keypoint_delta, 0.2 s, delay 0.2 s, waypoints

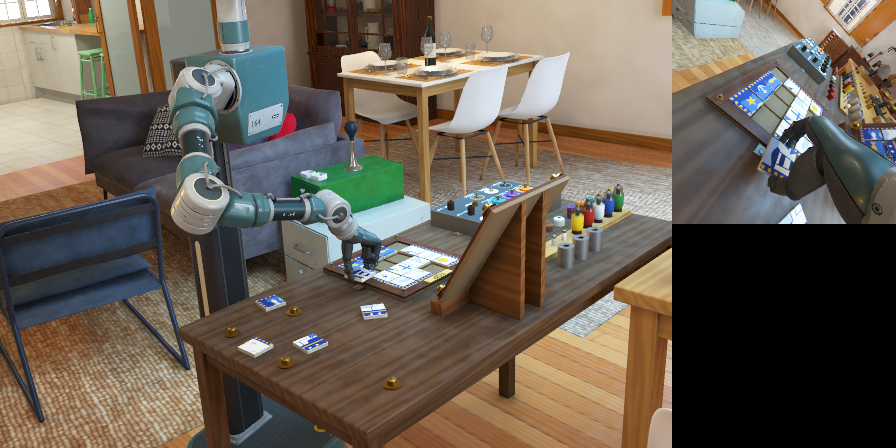R 5 764 1744, 0 100 -1, 66 1 75, 50, tips 15 15 124, 24 80 125, 7 81 125, -10 42 56, -22 41 51. Base. Camera 1605, -2 34 94, 100 7 0

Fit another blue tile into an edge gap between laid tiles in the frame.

R520513587506500515493500488t501515498i500493500m500493499r500500500l500500500 B500500500
